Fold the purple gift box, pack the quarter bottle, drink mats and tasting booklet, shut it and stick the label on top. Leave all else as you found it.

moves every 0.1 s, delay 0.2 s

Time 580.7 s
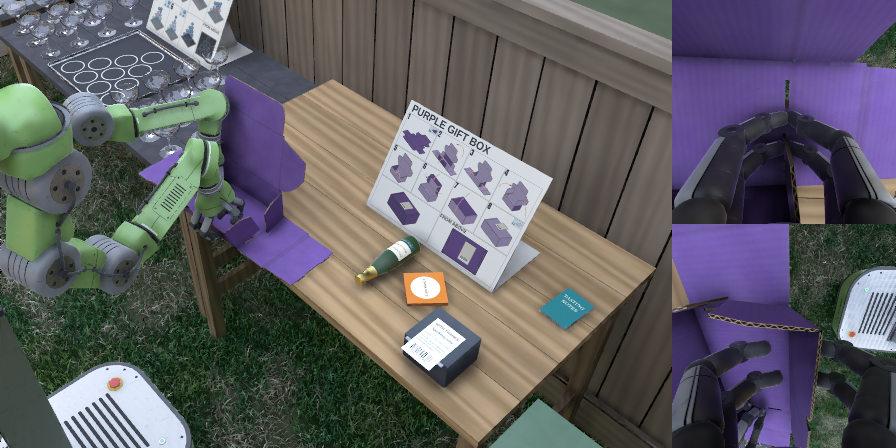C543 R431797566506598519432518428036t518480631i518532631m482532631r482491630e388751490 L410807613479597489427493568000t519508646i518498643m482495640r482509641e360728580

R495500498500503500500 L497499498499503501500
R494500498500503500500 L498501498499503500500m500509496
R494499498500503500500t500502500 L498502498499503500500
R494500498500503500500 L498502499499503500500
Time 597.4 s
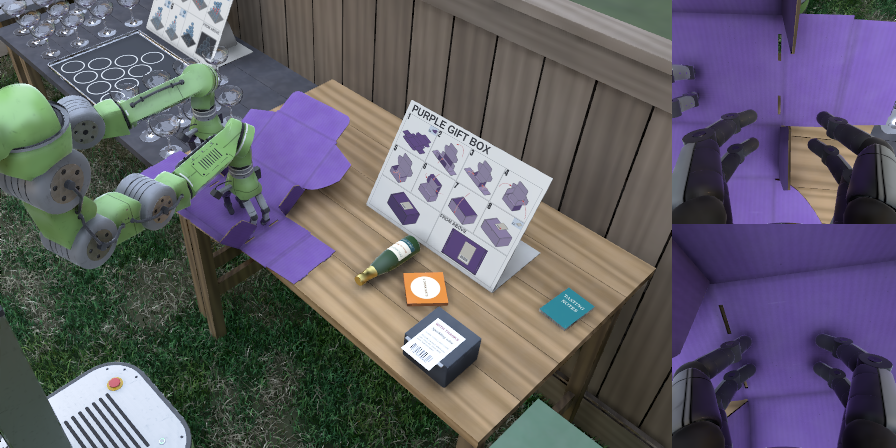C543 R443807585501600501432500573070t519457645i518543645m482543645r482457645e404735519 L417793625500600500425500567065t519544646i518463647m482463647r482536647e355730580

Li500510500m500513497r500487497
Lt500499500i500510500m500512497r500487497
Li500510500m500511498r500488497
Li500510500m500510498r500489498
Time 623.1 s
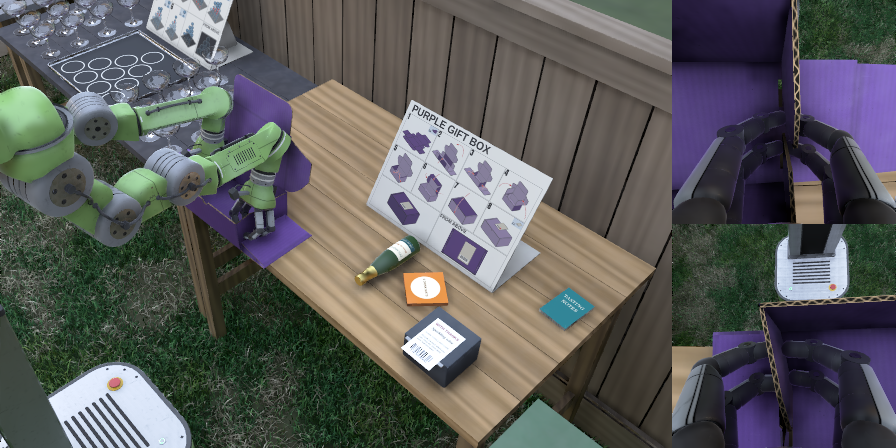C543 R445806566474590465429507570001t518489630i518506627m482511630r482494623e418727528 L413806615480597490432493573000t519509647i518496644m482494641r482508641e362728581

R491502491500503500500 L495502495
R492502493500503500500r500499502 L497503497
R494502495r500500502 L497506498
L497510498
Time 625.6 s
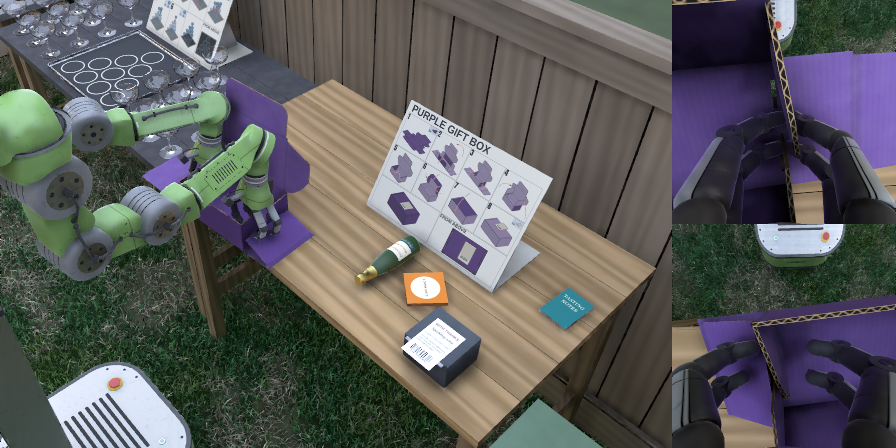C543 R450802570492600499432496574046t518468632i518530630m482531630r482451633e407739511 L412807613481598492435493576000t519508646i518495643m482493639r482507640e360731579

R485500520r500517497
R485501520t500501500
R488501521t500499502i500499500m500499500r500504500
R492500521t500501501i500496499m500495499r500505499
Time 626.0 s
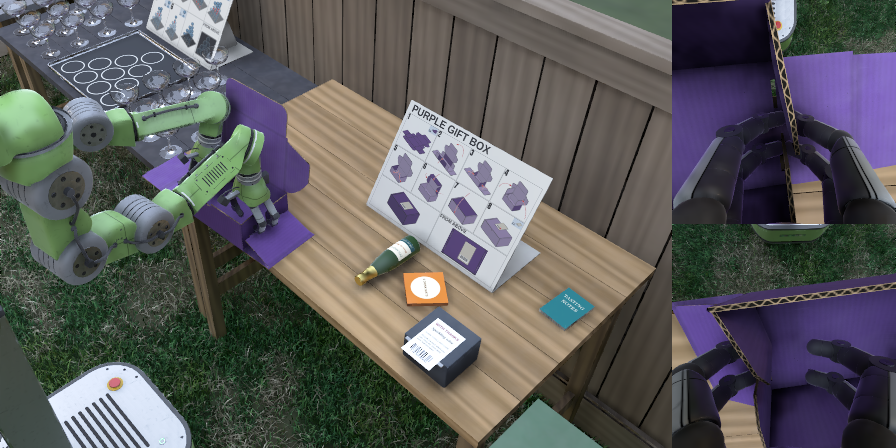C543 R448801577499600508432494573046t519469630i518530630m482531630r482465631e404741510 L412807613481598492435493576000t519508646i518495643m482493639r482507640e360731579

R495500519t500504500i500492498m500492498r500508499
R498500517
R499501510t500503498r500505499
R500498503t500503498i500497500m500497500r500504499
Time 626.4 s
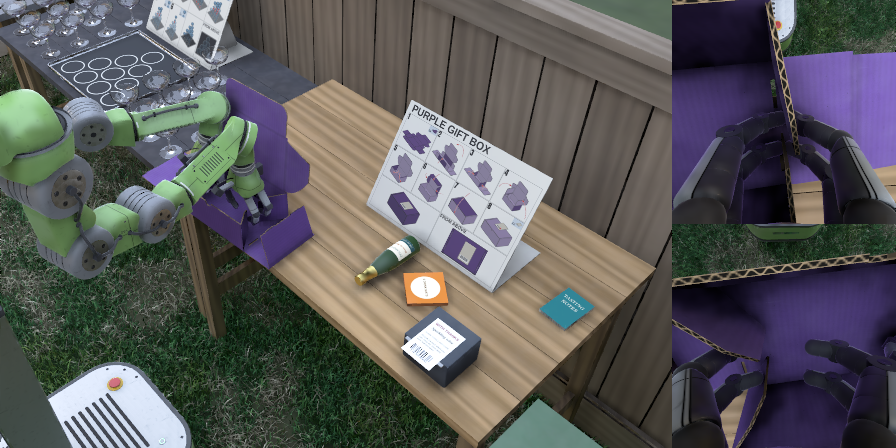C543 R444801585499600508432493573042t519469632i518527630m482527630r482470630e404740515 L412807613481598492435493576000t519508646i518495643m482493639r482507640e360731579

R499490493498500502500i500499501m500499501
R498479485497500504500r500501500
R499470480497500505500t500501500r500501500
R502465477499500504500
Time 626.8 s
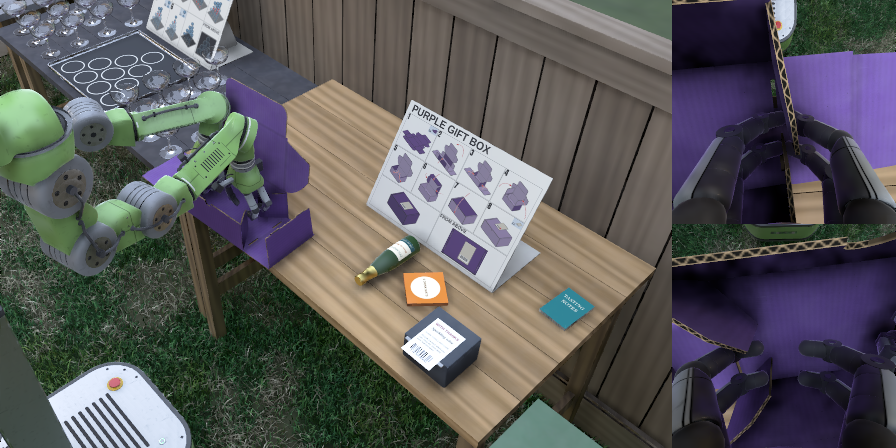C543 R444800586498600507432493573033t519474630i518522629m482522629r482475629e405738516 L412807613481598492435493576000t519508646i518495643m482493639r482507640e360731579

R506465473502500504500t500501501r500501501
R509470468503500505500t500496501i500508501m500507501r500494501
R514480461505500507500t500494501i500509501m500508501r500493501
R518489456507500509500
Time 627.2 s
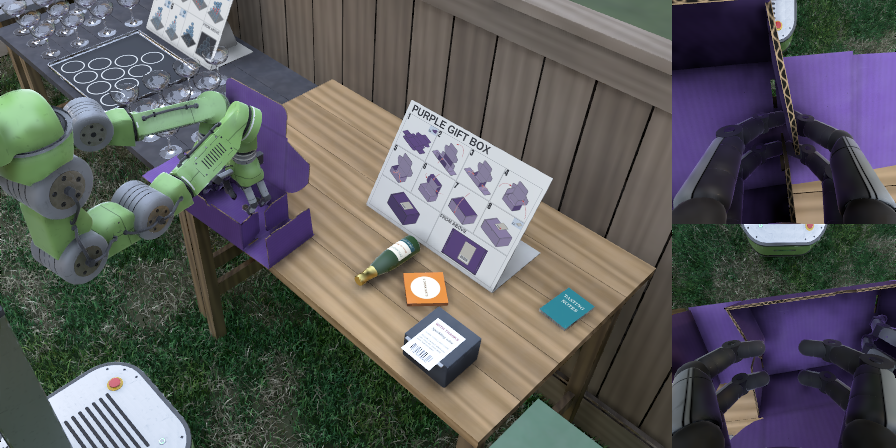C543 R445786576493599507433489573032t519475630i518522629m482522630r482476630e404734510 L412807613481598492435494576000t519508646i518495643m482493639r482507640e360731579

R520494453509500509500m500504500
R520494452509500509500
R520494452508499509500
R518494457507499508500e510496483 Le500504501
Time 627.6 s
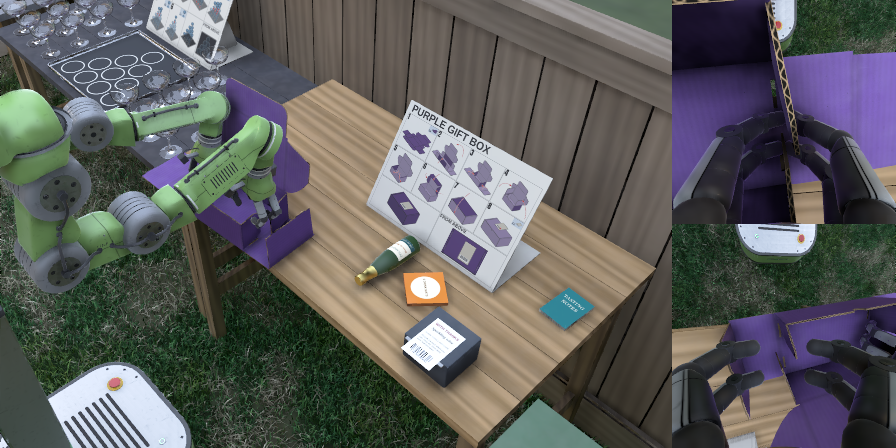C543 R452779558482597518435474571046t519469631i518531630m482530631r482470631e405732498 L412807613481598492435493576000t519508646i518495643m482493639r482507640e360731579

R511497473505500505500
hold
hold
hold
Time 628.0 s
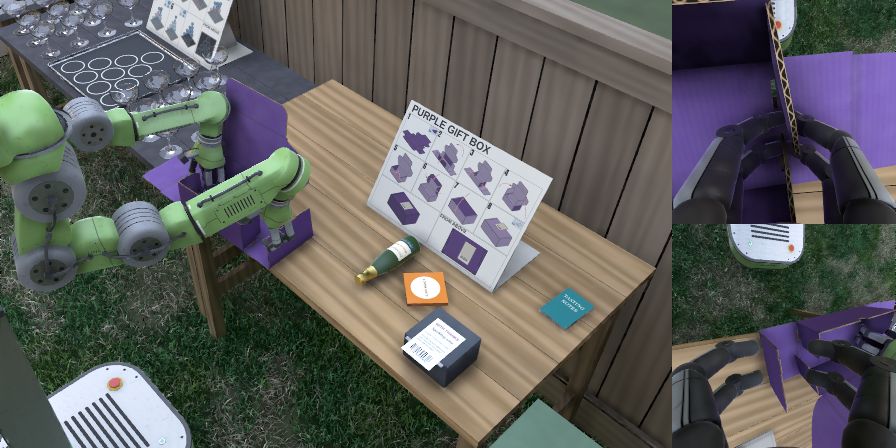C543 R459777541471591529438459567047t519469631i518531630m482531630r482469631e408731491 L412807613481598492435493576000t519508646i518495643m482493639r482507640e360731579

hold
R500500501
hold
R499499500
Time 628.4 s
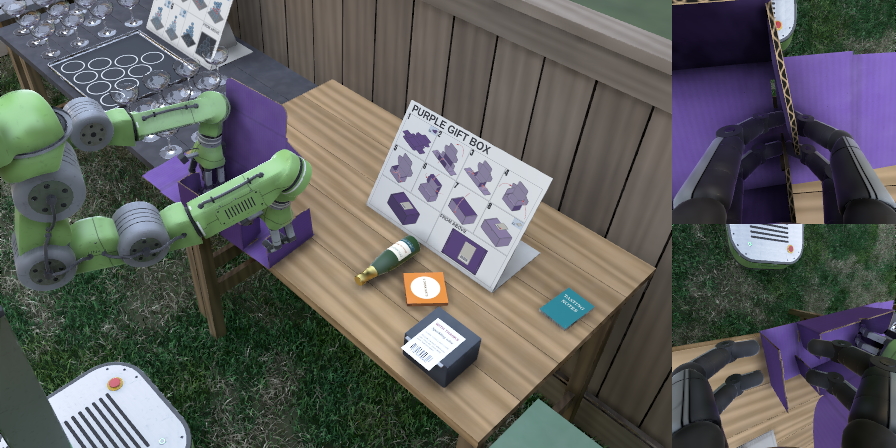C543 R459777541471591529438459567047t519469631i518531630m482531630r482469631e408731491 L412807613481598492435493576000t519508646i518495643m482493639r482507640e360731579

hold
hold
hold
R507504512494498495500t500504500i500495500m500495500r500505500
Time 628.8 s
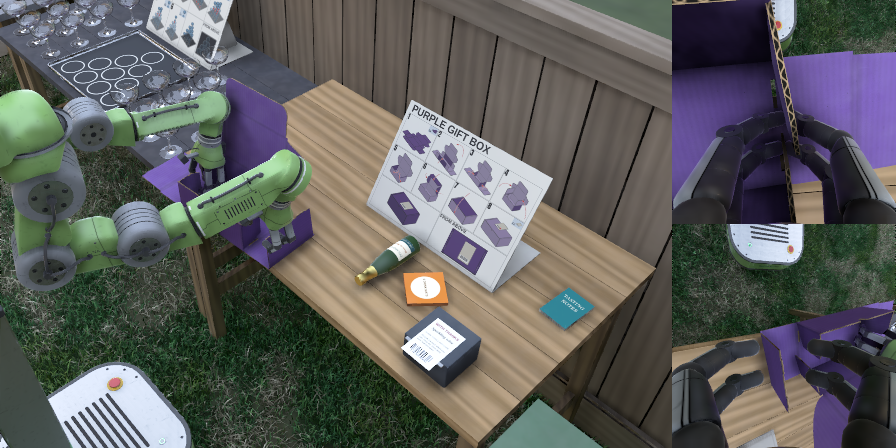C543 R459776540471591529438459567047t519469631i518531630m482531630r482469631e408730491 L412807613481598492435493576000t519508646i518495643m482493639r482507640e360731579

R514508522489497489500
R516508528487497487500i500495500m500495500r500505500
R516509527486496487500t500505500i500495500m500495500r500505500
R516509527487496486500i500495500m500495500r500505500
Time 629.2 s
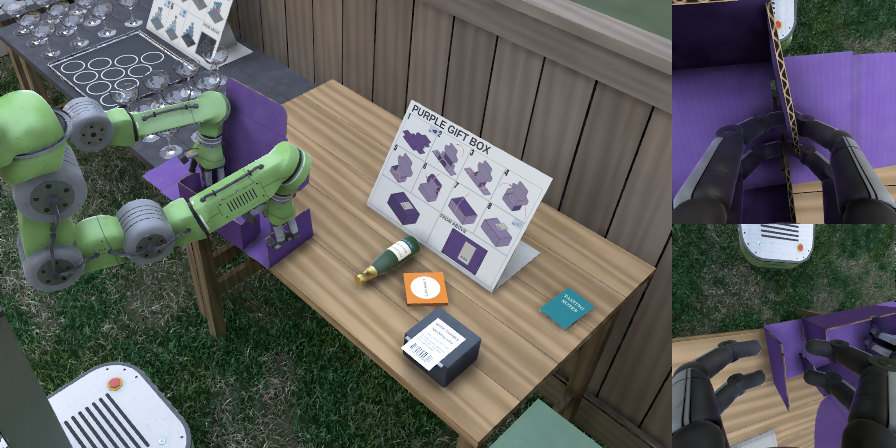C543 R462778544477595521434469569041t519471631i518528630m482528630r482472631e410732494 L412807613481598492435493576000t519508646i518495643m482493639r482507640e360731579

R516510526488497486500i500495500m500495500r500505500
R512515520490498489500t500503500i500495500m500495500r500505500
R507521513493498492500t500503500i500495500m500495500r500505500
R503527506496499494500t500503500i500495500m500495500r500505500
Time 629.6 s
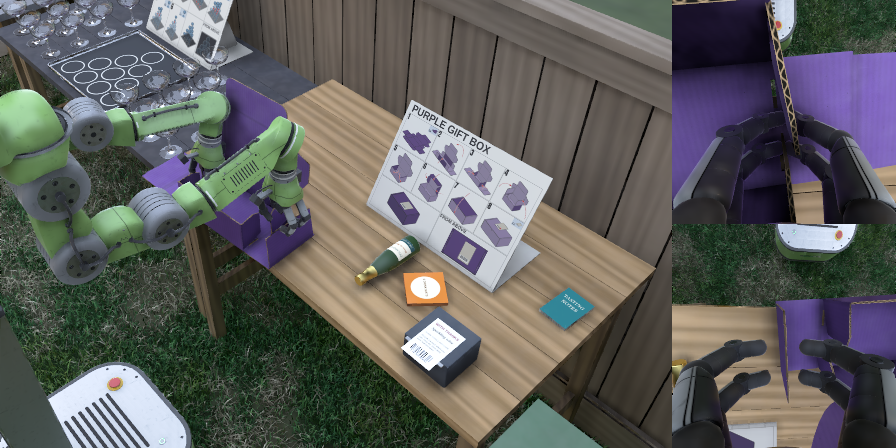C543 R470782554495600502427495568031t519476631i518522630m482522630r482478631e414733506 L412807613481598492435493576000t519508646i518495643m482493639r482507640e360731579

R500528503498500496500t500504500i500495500m500495500r500505500
R499519501t500504500i500495500m500495500r500505500
Rt500504499i500495500m500495500r500505500
R500501501500500499500t500504499i500495500m500495500r500505500
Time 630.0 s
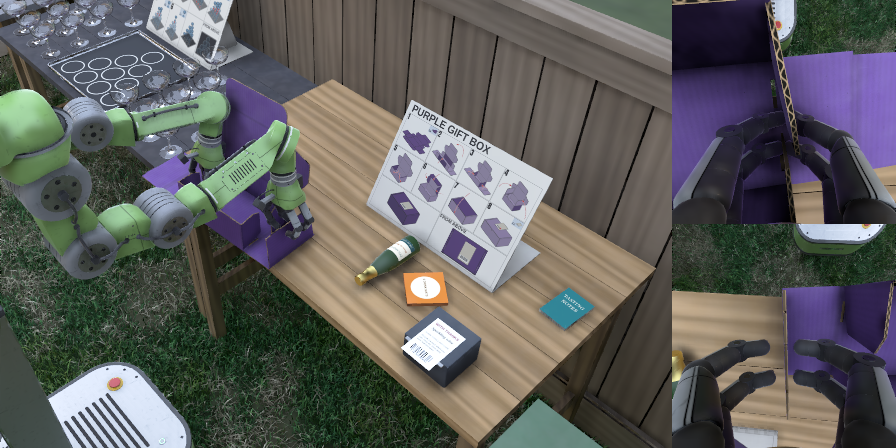C543 R472793557503600494426506567022t519480631i518517630m482517630r482484631e414738509 L412807613481598492435493576000t519508646i518495643m482493639r482507640e360731579

Rt500504500i500495500m500495500r500505500
Rt500504500i500495500m500495500r500505500
Rt500504500i500495500m500495500r500505500
Rt500505500i500495500m500495500r500505500
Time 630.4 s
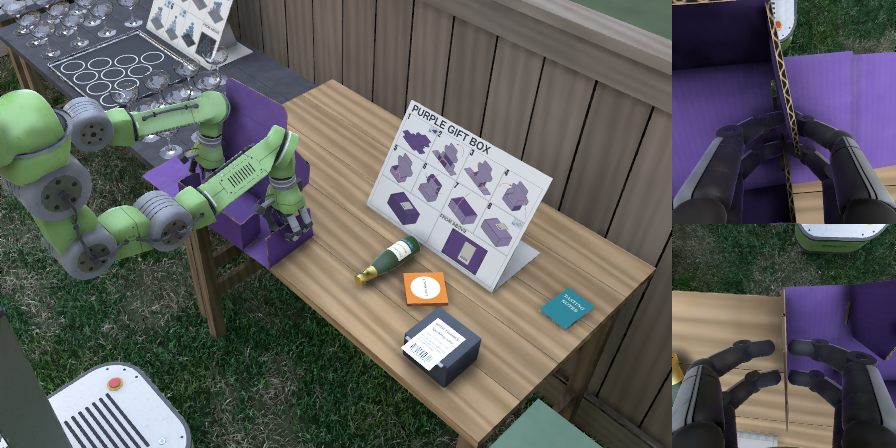C543 R472795557504600494426507567011t519485630i518511630m482511630r482489631e413739509 L412807613481598492435493576000t519508646i518495643m482493639r482507640e360731579

Rt500505500i500495500m500501500r500500499
Rt500505500i500501500m500501500r500500499
R499500502t500502500
R498496503499500499500t500502498i500493496m500493496r500508496
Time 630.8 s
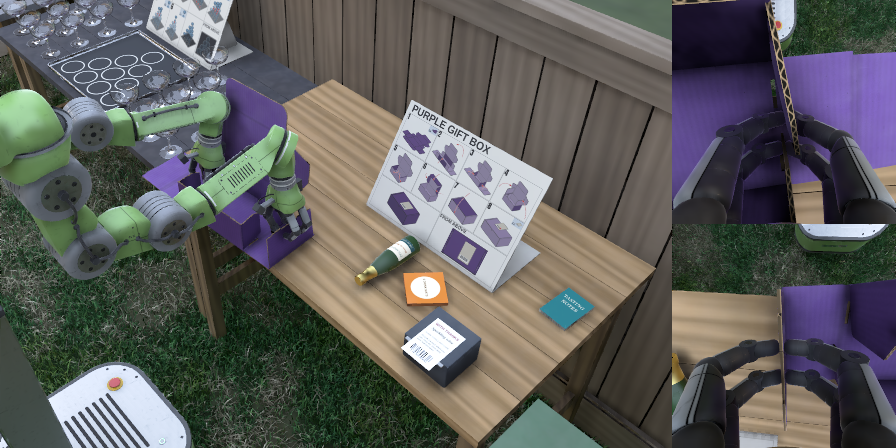C543 R472795557504600494426507567001t519490631i518507631m482508631r482492632e413739509 L412807613481598492435493576000t519508646i518495643m482493639r482507640e360731579

R496492504498500498500t500505496i500486492m500486493r500513493
R495490505497500497500t500508493i500482488m500483489r500516490
R495490505497500498500i500484489m500485490
R496490505497500498500i500485490r500516490
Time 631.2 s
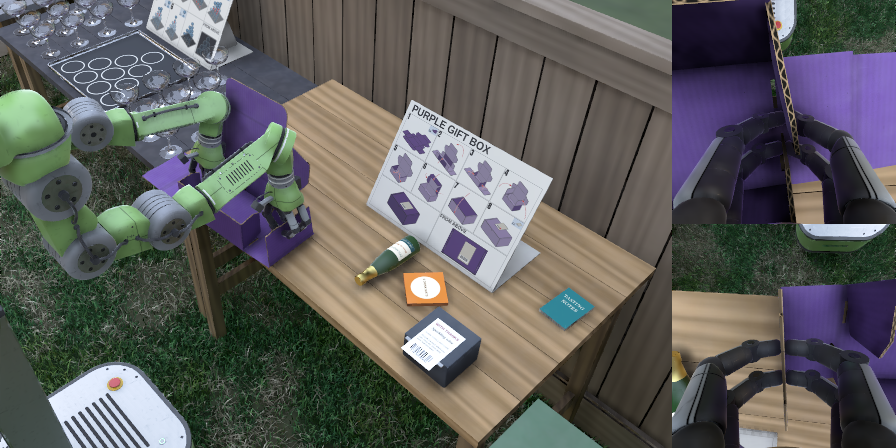C543 R471793558506600493426509567000t519492630i518506630m482507630r482492630e413738509 L412807613481598492435493576000t519508646i518495643m482493639r482507640e360731579

R495490506497500498500t499508495m500486491
R495490506498500498500
R494491506498500498500
R493491507497499498500
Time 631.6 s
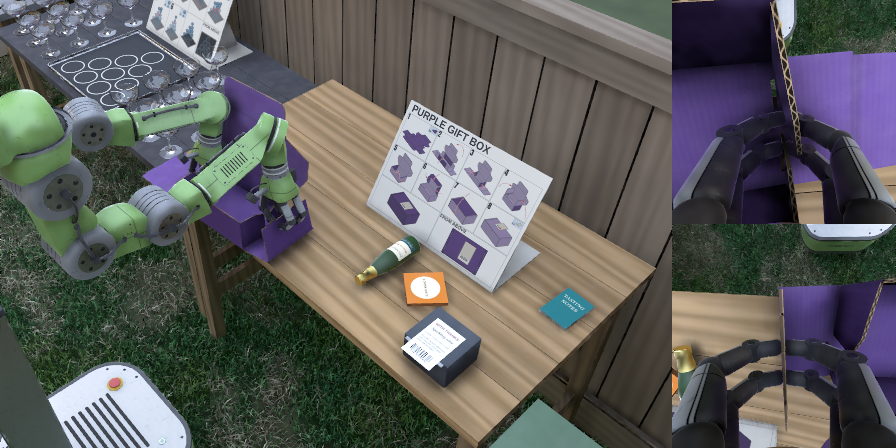C543 R470789559509599489427514567000t519492630i518506630m482506630r482492630e411737511 L412807613481598492435493576000t519509646i518496643m482493639r482507640e360731579

R492490509497499498500
R490490510497500498500
R490491510498500498500
R493494508
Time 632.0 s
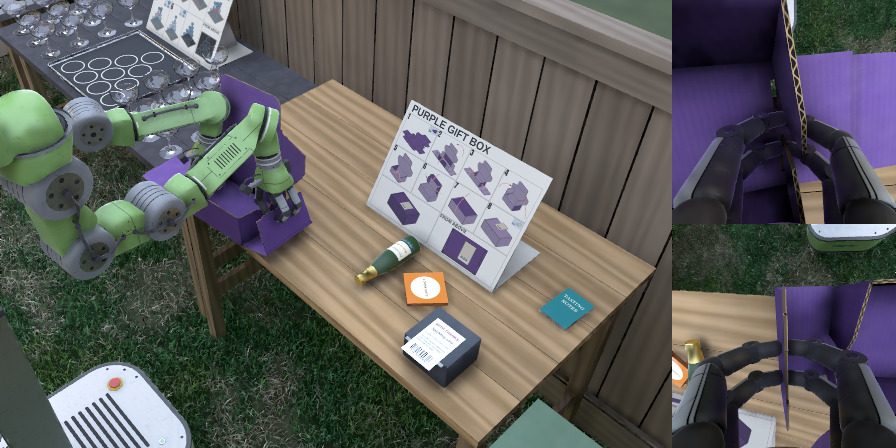C543 R467785561514598486428520566000t518492630i518506631m482507631r482492630e410735513 L411807613481598492435493576000t519509647i518496643m482494639r482507640e360731579

R497497504i500484488m500484489
hold
R499500502500500501500
hold
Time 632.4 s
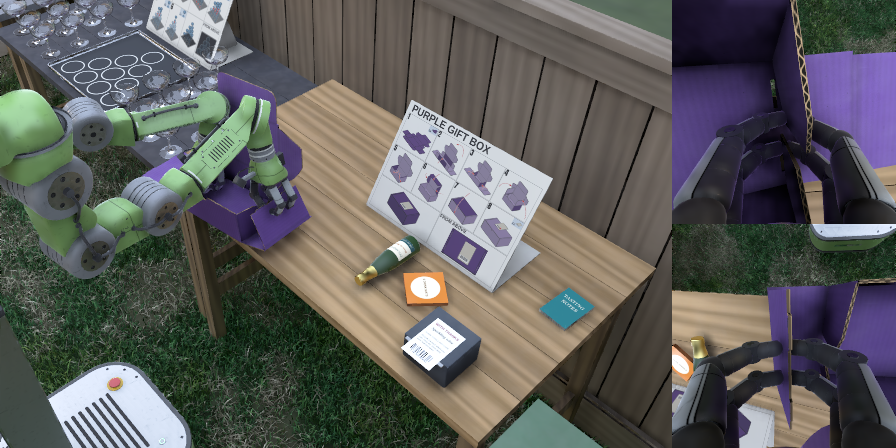C543 R465782563516597483428523566000t518492630i518507632m482507631r482492631e408734514 L411807613481598492435494576000t519509647i518496643m482494639r482507640e360731579

R499502502t501507495i500486490m500486490r500515491
R503510498502499503500t501505497i500489492m500489493r500512494
R507518494504499505500t500503498i500491494m500491494r500510495
R509522492505500506500t500502499i500492495m500493495r500508496
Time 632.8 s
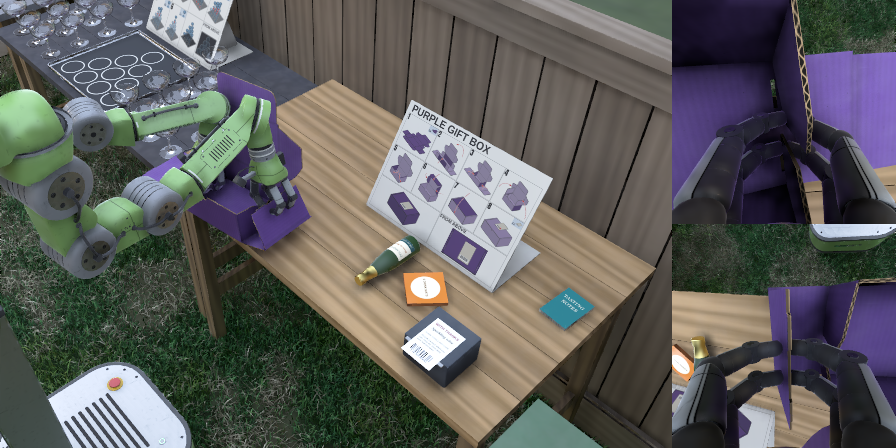C543 R465782563516597483428523566000t518492630i518507631m482507631r482492631e409734514 L411807613481598492435494576000t519509647i518496643m482494639r482507640e360731579

R510522491505500505500t500501499i500493495m500494496r500507497
R511520491505500505500i500494496m500495496r500506497
R510518491504500505500i500495497m500496498r500506498
R507518493503500504500t500501500i500496497m500497498r500505498
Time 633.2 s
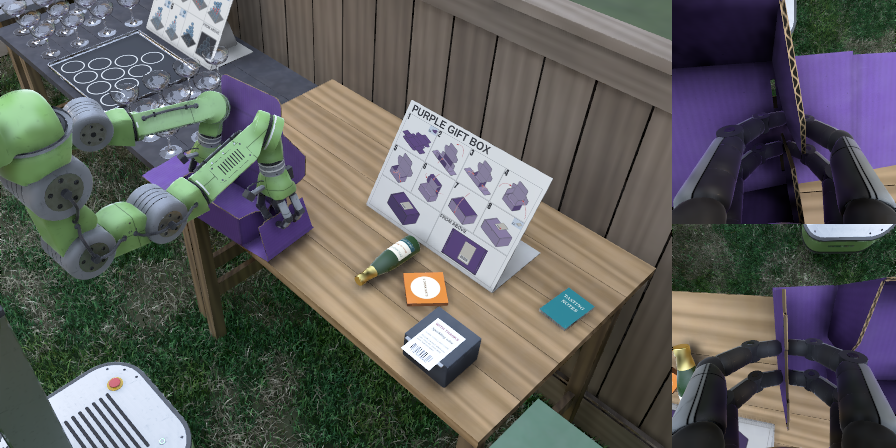C543 R469790560509599489427514567000t519491630i518507631m482507631r482491631e411737511 L411807613481598492435493576000t519509647i518496643m482494639r482507640e360731579

R505518496502500502500i500497498
R502521497501500502500t499500500m500498499r500504499
R501523498501499502500
R501522498
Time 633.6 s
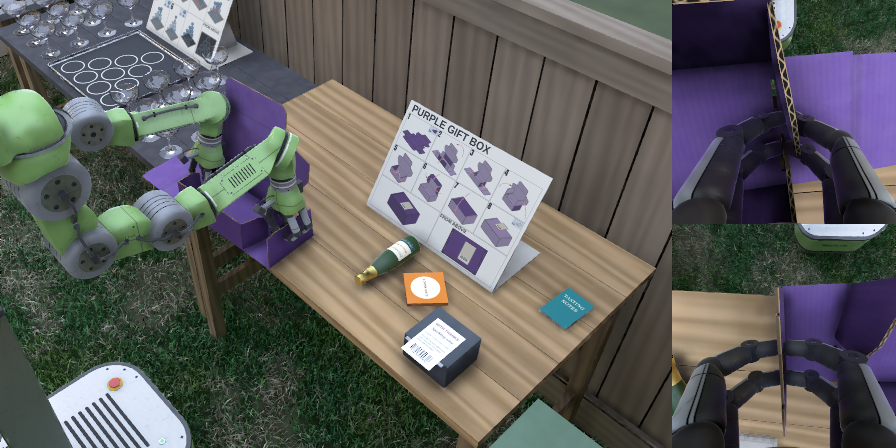C543 R472797557504600494427507568000t519491630i518506630m482507630r482492630e414739509 L411807613481598492435493576000t519509646i518496643m482493639r482507640e360731579

R501520498501500501500t500501500i500498500
R500514498
R499508499m499498500
hold
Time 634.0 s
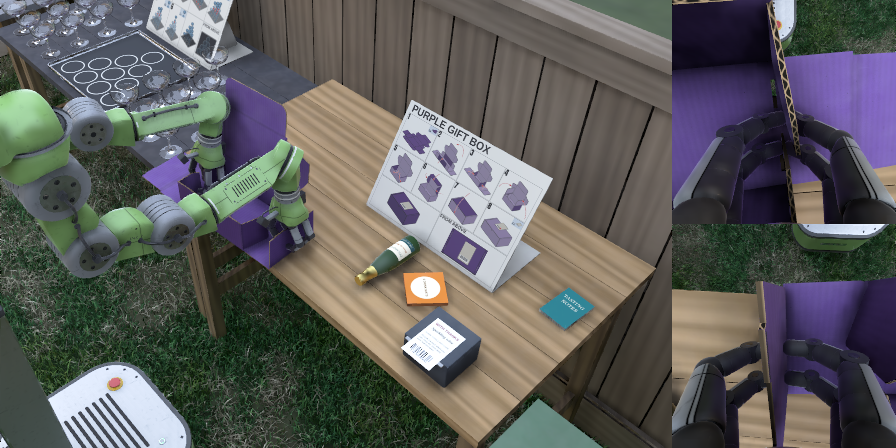C543 R473804556501600496426504567000t518490630i518506630m482507630r482491631e415742508 L411807613481598492435493576000t519509646i518496643m482493639r482507640e360731579

hold
Rr499504498
Rt501504497i499493497m499494497r499508495
Rt501508495i499488493m499488493r499514491
R499501500t500511492i499482488m499482488r499520486
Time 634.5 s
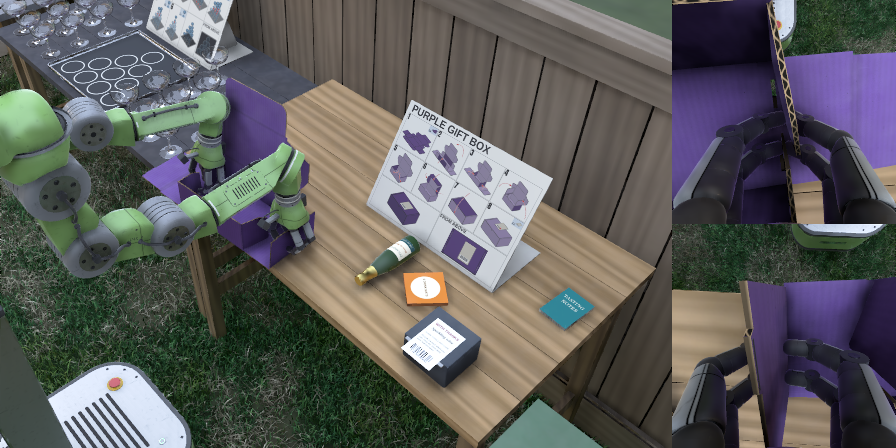C543 R473805556501600497426503567000t518490631i518507630m482507630r482492631e415742508 L411807613481598492435493576000t519509646i518496643m482493639r482507640e360731579

R499496501500500501500r499519487
R498491503501500502500m499482488
R496489504t500509494m499482488
R495489505i499482488m499482488r499519488
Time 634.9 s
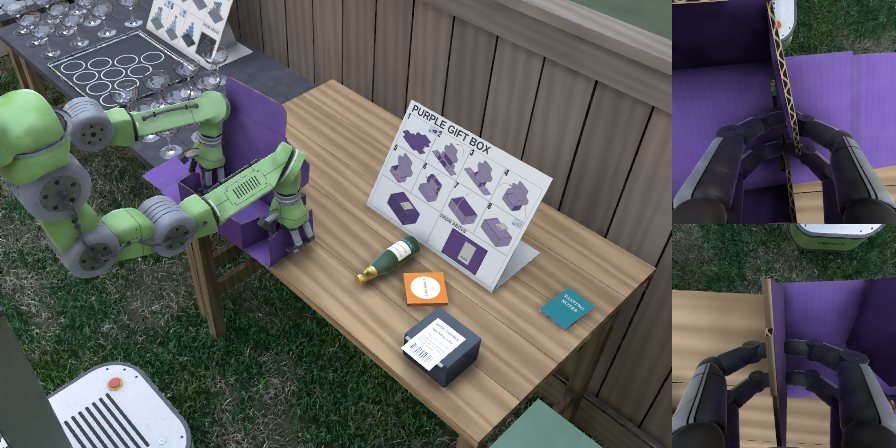C543 R473804557500600498426502567000t518492629i518507630m482507630r482493630e415742508 L411807613481598492435493576000t519509647i518496643m482493639r482507640e360731579

R494489507500499501500i499482488m499482488r499519488
R493488508
R492488508
R491488509
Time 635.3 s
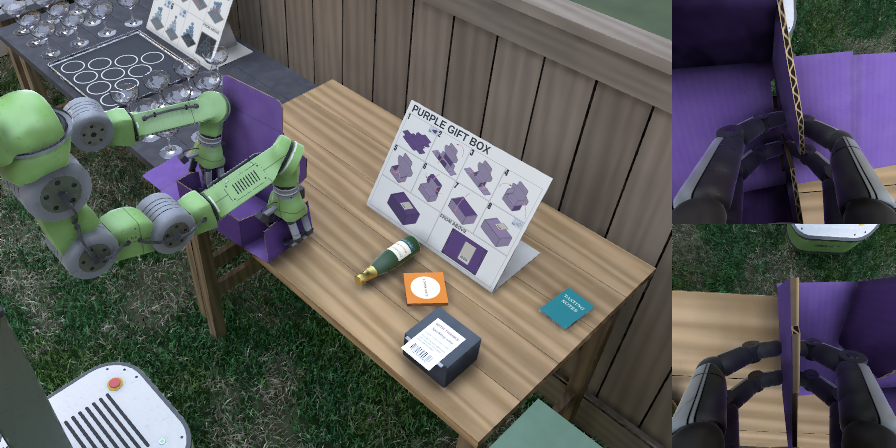C543 R472799558499600498426501567000t518492630i518506631m482506631r482492630e415740508 L412807613480598492435493576000t519509647i518496643m482494639r482507640e360731579

R491489510500500500500
R491490510
R490490510
R491492510500499501500i499481485
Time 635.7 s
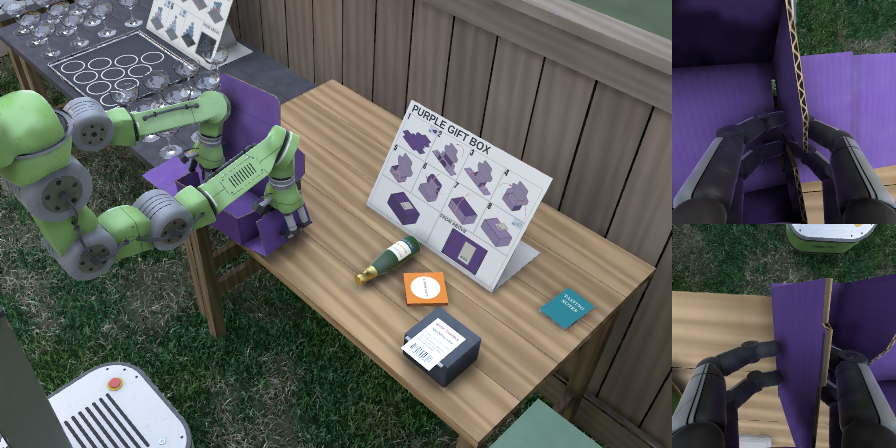C543 R470794559500600498426502568000t518491630i518507632m482507632r482491631e414738509 L412807613480598492435493576000t519509647i518496643m482494639r482507641e360730579

R493496508i499481485m499482485r499521487
hold
hold
Ri499480484m499481485
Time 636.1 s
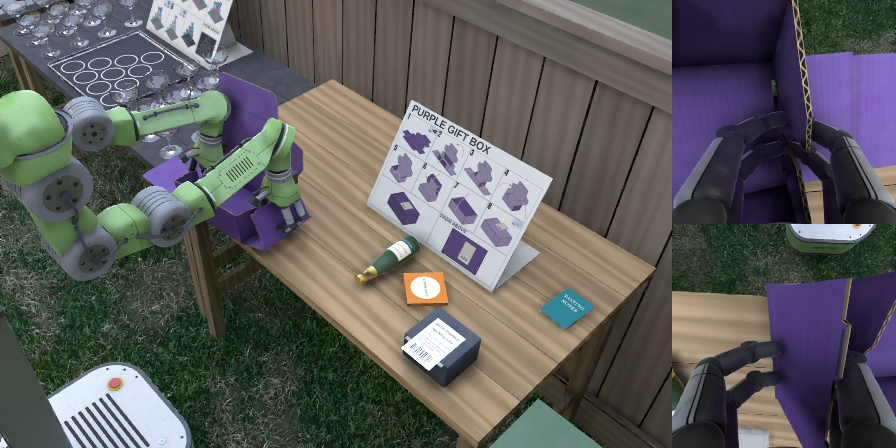C543 R468791561501600497426503567000t518491630i518507633m482507632r482490630e413736510 L411807613480598492435493576000t519509647i518496643m482494639r482507641e360730579

L494515498501500500500
L494514497503500497500
L493513497505500495500
Rt500511494i499480484m499481484r499521488 L493513497506500495500
L493512497506500495500
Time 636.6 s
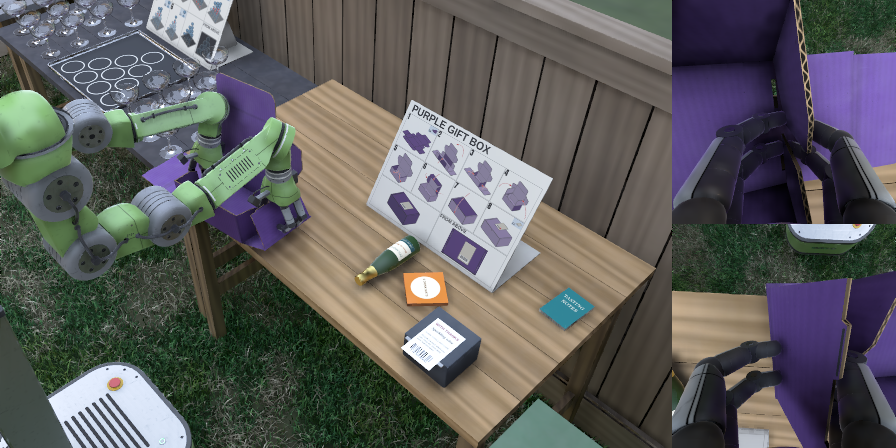C543 R468791561501600497426503567000t518491630i518507632m482507632r482490630e413736510 L411807613482598495435492576000t519509647i518496643m482494640r482508641e358732578

L494511496506501494500
R496501504 L495511496505501495500
hold
Rt500510494i499480483m499481484r499521488 L496512497500500499500
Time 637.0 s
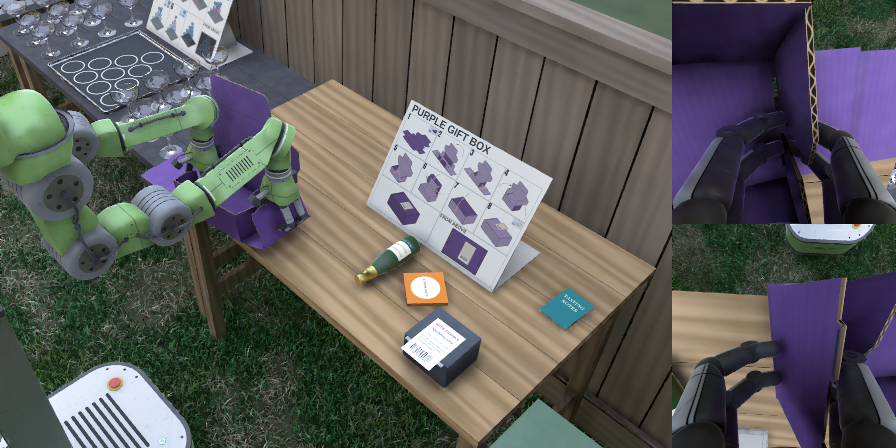C543 R468791561501600497426503567000t518491630i518507632m482507632r482490630e413736510 L411807614490599504434490575000t519509646i518496643m482494641r482509642e351736572

hold
hold
hold
Rt500510495i499481484m499481484r499520489
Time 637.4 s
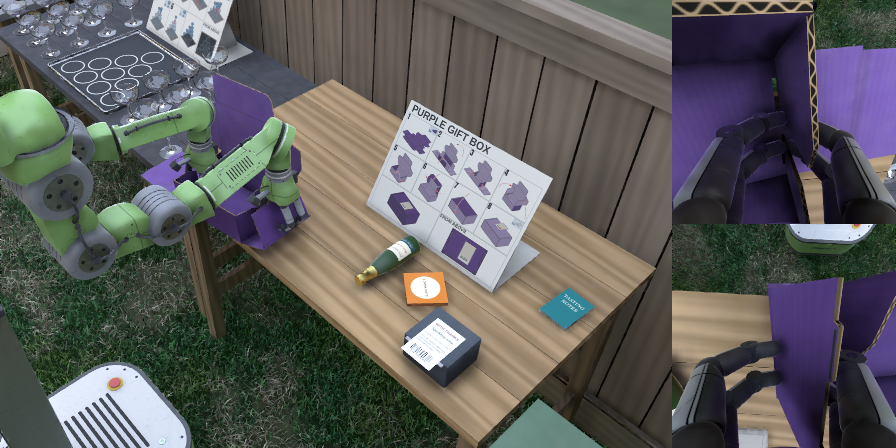C543 R468791561500600497426502567000t518491630i518506632m482507632r482490630e413736510 L411807613492599507434490575000t519509646i518496643m482494641r482509642e349737571

hold
hold
hold
hold
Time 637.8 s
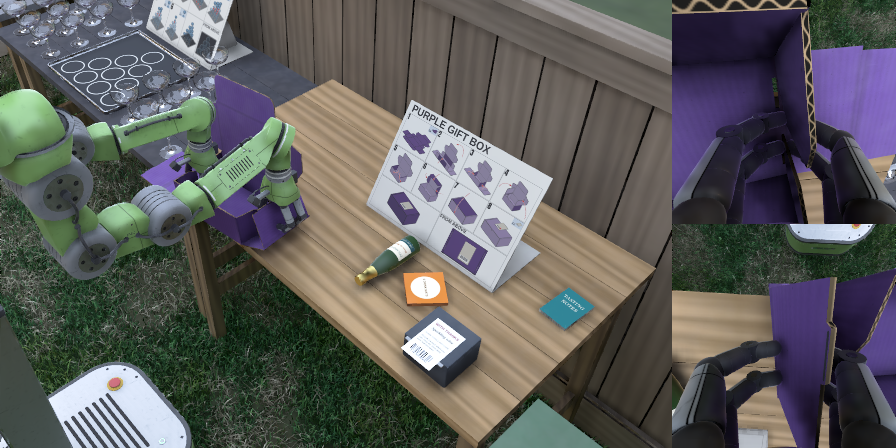C543 R468792561500600497426502567000t518491630i518506632m482506632r482490630e413736510 L411807613492599507434490575000t519509646i518496642m482494641r482509642e349737571

hold
hold
Ri499481484m499482485r499520489
Ri499481484m499482485r499520489
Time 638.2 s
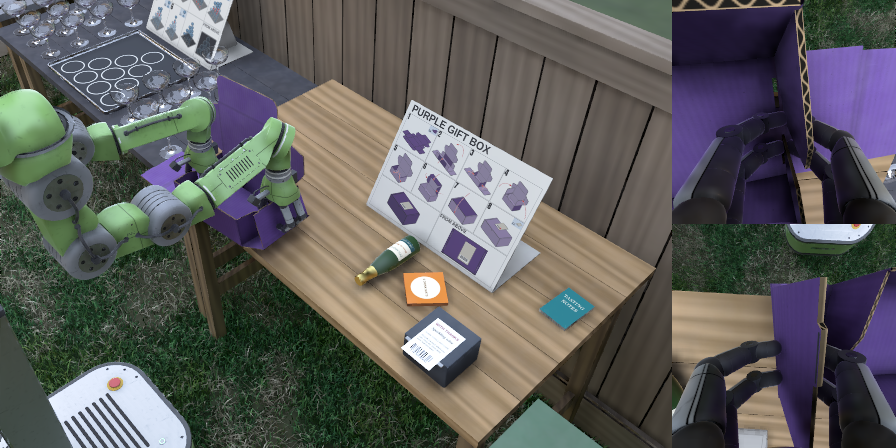C543 R468792561500600497426502567000t518491630i518506631m482506631r482490630e413736510 L411807613492599507434490575000t519509646i518496642m482495641r482509642e349737571

Ri499482484m499482485r499520489
Ri499482484m499482485r499520489
Ri499482485m499482485r499520489
Ri499482485m499483485r499520489
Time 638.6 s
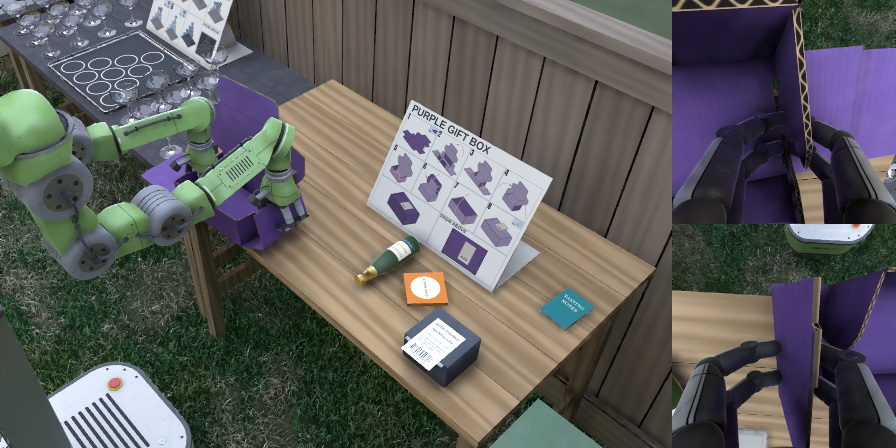C543 R468792561500600497426502567000t518491630i518505631m482506631r482490630e413736510 L411807613492599507434490575000t519509646i518496642m482495641r482509642e349737571

R497501503500500500500i499482485m499483485r499520489
R496500504i499482485m499483485r499520489
R493497506499500499500i499482485m499483485r499520489
R491495508498500498500i499482485m499483486r499520489
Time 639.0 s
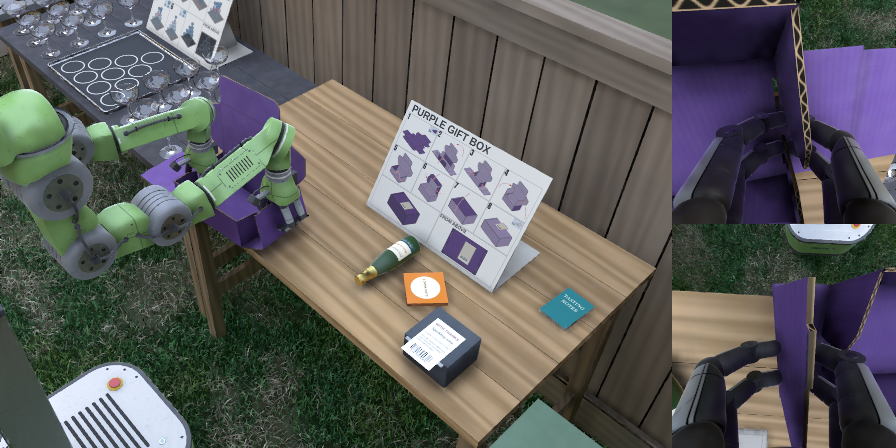C543 R468792561501600497426503567000t518491630i518505631m482506631r482490630e413736510 L411807613492599507434490575000t519509646i518496642m482495641r482509642e349737571

R491494508498500497500i499483485m499483486r499519488
R491495508498500498500i499483485m499483486r499520488
R491496508497500498500i499483485m499483486r499520488
R491497508497500498500i499483486m499483486r498520489
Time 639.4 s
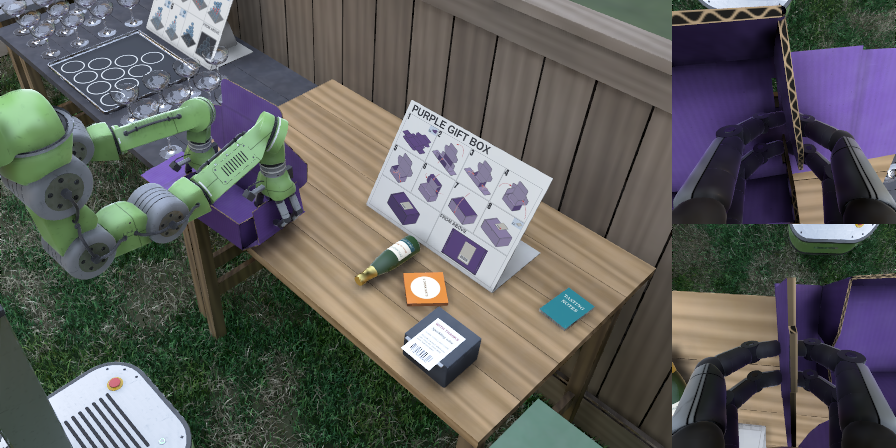C543 R466789563504600494426507567000t518491630i518505630m482505630r482491630e411736511 L411807613492599507434490575000t519509646i518496643m482494641r482509642e349737571

R491497509498499498500i499483486m499483486r498520489
R492498508498500498500i499483486m499483486r498520489
R494499506499500499500i499483485m498483486r498520488
Ri498483485m498483486r498520488
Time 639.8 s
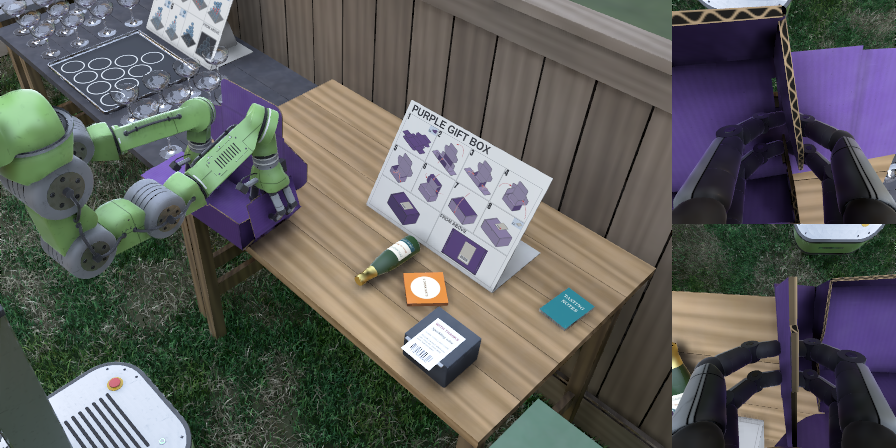C543 R463787566508599490426513567000t518491630i518505630m482505630r482491630e409735513 L411807613492599507434489575000t519509646i518496643m482494641r482509642e349737571

Ri498483486m498483486r498520489
Ri498483486m498483486r498520489
R497502502t501509495i498483485m498483486r498520488
R492501504499501499500i498483485m498483486r498520488 L496512498497500502500
R488499505498502498500i498483486m498483487r498520489 L497513498494500504500
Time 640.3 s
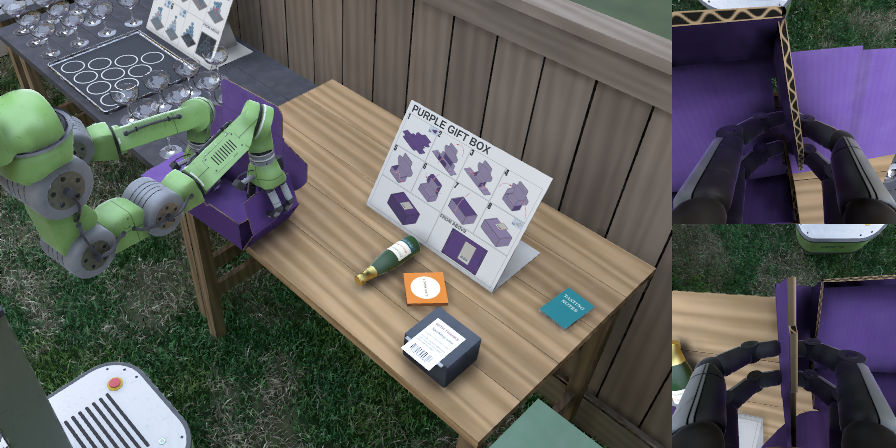C543 R462786567510599489427515567000t518491630i518505630m482505630r482491630e409734514 L411807613492599507434490575000t519509646i518496643m482494641r482509642e349737571

R486499505497502498500i498483486m498483486r498520489 L497513498494500504500
R485499504497502499500i498483486m498483486r498520489 L497513498494500504500
R485500505498503499500i498483487m498483487r498520489 L497513498494500504500
R486501505498503499500i498483487m498483487r498520489 L497513498493500504500
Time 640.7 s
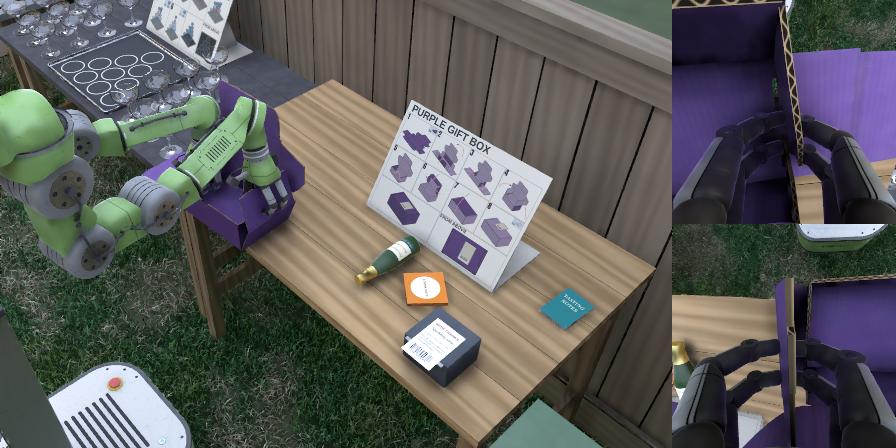C543 R459785568513598486429519568000t519491630i518505630m482505630r482491630e407734515 L411807614487599502435490575000t519509646i518495643m482494641r482508642e353735574

R486501505497503499500i498483487m498483487r498520489 L497514498493500505500
R486502505497503499500i498483487m498483487r498520489 L496514498494500505500
R486502505498503499500t499510495i498483487m498483487r498520489
R488502505498502499500i498483487m498483487r498520489
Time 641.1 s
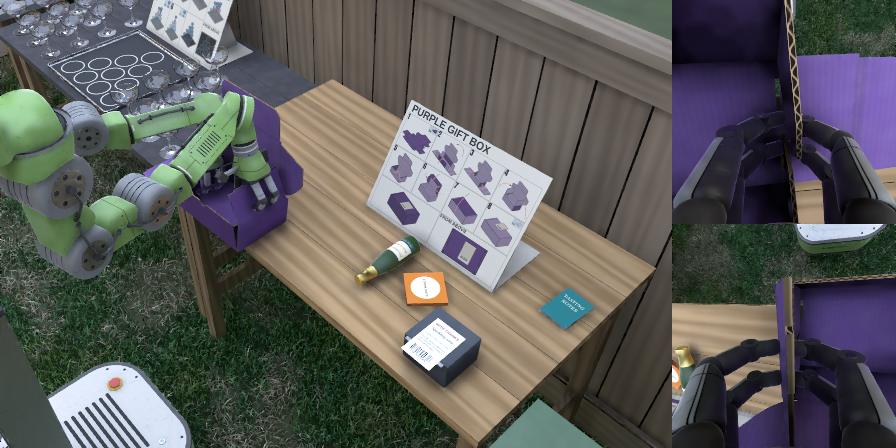C543 R453784570515597482432523570000t519491630i518505630m482505630r482491630e404733516 L411808614482598495435492576000t519509646i518496643m482494640r482508641e358732578

R492502503i498483487m498483487r498520489
Rt500510494i499483486m499483486r498520488
Ri498483486m498483486r498520488 L496514497497499502500
Ri498483486m498483486r498520488
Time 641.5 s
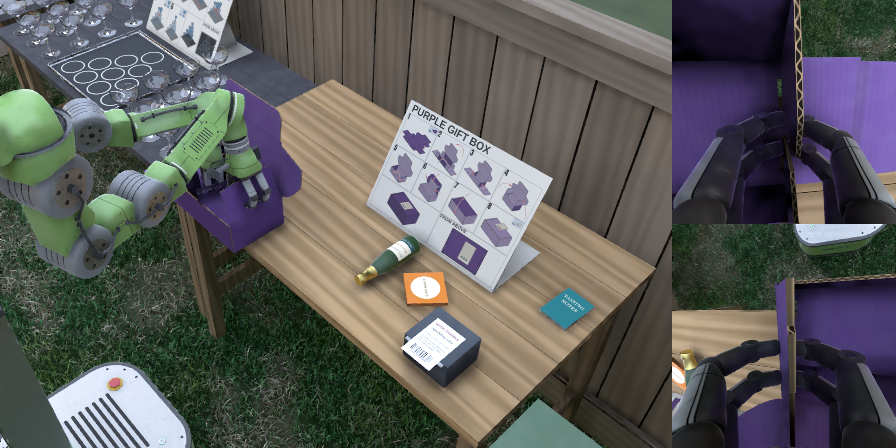C543 R449784571517596479435527571000t519491631i518505630m482505630r482491630e402732517 L411808614481598494436492576000t519509646i518496643m482494639r482508640e359731578

Ri498483486m498483486r498520488
Ri498483486m498483487r498520488
Rt500506496i499488492m499489492r499514493
Rt500502499i500497498m500497498r500504499
Rt500499500i500501500m500501500r500500501
Rt500498500i500501500m500501500r500499500
